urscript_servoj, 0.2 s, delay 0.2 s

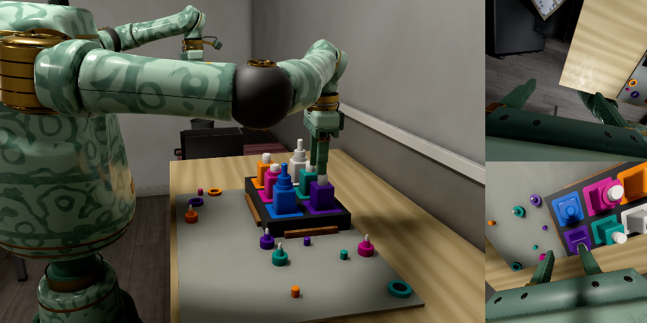R joints 89 26 -82 80 122 -114 -78, 540 -135 164, -1 1 -100, 19 98 1, 46. L joints 125 87 -106 112 141 -126 70, 367 458 253, 1 0 -100, 0 -100 0, 110. Torso joints 368. Base. Camera 196 -868 449, 22 92 -33, 97 -24 -2
servoj([1.5514, 0.4519, -1.4347, 1.3991, 2.1226, -1.9981, -1.3538]) # right
rq_move(147) # right
servoj([2.1737, 1.5199, -1.8513, 1.9514, 2.4530, -2.1970, 1.2137]) # left
rq_move(0) # left
set_torso([0.368])
set_base([0.000, 0.000, 0.0000])

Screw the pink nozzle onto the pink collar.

servoj([1.4102, 0.5084, -1.3182, 1.2138, 1.9708, -1.9669, -1.9194]) # right
